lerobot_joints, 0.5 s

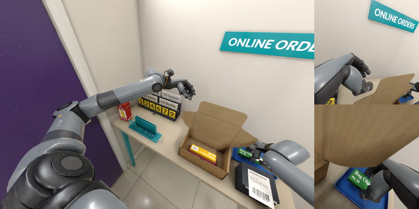R joints 37 61 -52 103 39 -58 55, 628 -251 47, -4 1 -100, 100 -1 -4, 36, tips 17 19 123, 26 72 124, 6 71 125, -15 70 121. L joints 39 70 -27 117 83 -42 61, 615 123 318, 1 -77 -64, -99 6 -9, 22, tips 17 -28 123, 25 -65 124, 6 -67 124, -14 -67 121. Torso joints 662. Base. Camera 126 44 610, 69 40 -61, 50 -87 0
{"right_j1.pos": 36.9, "right_j2.pos": 61.4, "right_j3.pos": -52.4, "right_j4.pos": 102.8, "right_j5.pos": 39.0, "right_j6.pos": -57.8, "right_j7.pos": 55.3, "right_grip.pos": 37, "right_thumb_x.pos": 17.2, "right_thumb_y.pos": 19.3, "right_thumb_z.pos": 123.4, "right_index_x.pos": 25.8, "right_index_y.pos": 72.1, "right_index_z.pos": 124.3, "right_middle_x.pos": 5.6, "right_middle_y.pos": 71.5, "right_middle_z.pos": 124.8, "right_ring_x.pos": -14.6, "right_ring_y.pos": 69.6, "right_ring_z.pos": 121.2, "left_j1.pos": 39.1, "left_j2.pos": 69.9, "left_j3.pos": -27.1, "left_j4.pos": 116.8, "left_j5.pos": 82.6, "left_j6.pos": -42.4, "left_j7.pos": 60.5, "left_grip.pos": 23, "left_thumb_x.pos": 16.7, "left_thumb_y.pos": -27.6, "left_thumb_z.pos": 123.4, "left_index_x.pos": 25.2, "left_index_y.pos": -65.5, "left_index_z.pos": 124.4, "left_middle_x.pos": 5.6, "left_middle_y.pos": -66.5, "left_middle_z.pos": 124.3, "left_ring_x.pos": -14.3, "left_ring_y.pos": -66.7, "left_ring_z.pos": 121.1, "t1.pos": 661.6, "forward.pos": 0.0, "left.pos": 0.0, "turn_left.pos": 0.0}

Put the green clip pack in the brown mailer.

{"right_j1.pos": 22.8, "right_j2.pos": 86.0, "right_j3.pos": -40.2, "right_j4.pos": 126.7, "right_j5.pos": 42.3, "right_j6.pos": -48.6, "right_j7.pos": 60.1, "right_grip.pos": 22, "right_thumb_x.pos": 17.0, "right_thumb_y.pos": 27.6, "right_thumb_z.pos": 121.9, "right_index_x.pos": 25.8, "right_index_y.pos": 68.6, "right_index_z.pos": 123.7, "right_middle_x.pos": 5.6, "right_middle_y.pos": 68.5, "right_middle_z.pos": 123.9, "right_ring_x.pos": -13.9, "right_ring_y.pos": 66.9, "right_ring_z.pos": 120.9, "left_j1.pos": 38.9, "left_j2.pos": 69.9, "left_j3.pos": -27.0, "left_j4.pos": 116.5, "left_j5.pos": 82.9, "left_j6.pos": -42.3, "left_j7.pos": 60.1, "left_grip.pos": 23, "left_thumb_x.pos": 16.9, "left_thumb_y.pos": -27.8, "left_thumb_z.pos": 123.1, "left_index_x.pos": 25.1, "left_index_y.pos": -65.7, "left_index_z.pos": 124.4, "left_middle_x.pos": 5.6, "left_middle_y.pos": -66.6, "left_middle_z.pos": 124.3, "left_ring_x.pos": -14.8, "left_ring_y.pos": -66.6, "left_ring_z.pos": 121.2, "t1.pos": 662.5, "forward.pos": 0.0, "left.pos": 0.0, "turn_left.pos": -0.1}
